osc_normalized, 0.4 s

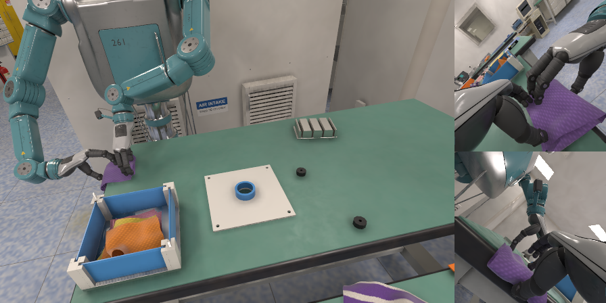R 395 -132 12, 3 77 -64, 2 64 77, 70, tips 15 4 124, 21 89 125, 4 89 125. L 394 -69 17, 0 0 -100, -100 -1 0, 63, tips 15 -8 125, 21 -85 125, 4 -86 125. Base. Camera 1102 175 503, -81 10 -57, 18 98 -8

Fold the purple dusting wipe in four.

[0.000, -0.029, -0.031, 0.000, 0.000, 0.000, -0.45, 0.000, 0.000, 0.000, 0.000, 0.000, 0.000, 0.000, 0.000, 0.000, -0.001, 0.032, 0.002, 0.000, 0.000, 0.000, -0.31, 0.000, 0.000, 0.000, 0.007, 0.000, 0.006, 0.000, 0.000, 0.000, 0.000, 0.000, 0.000]
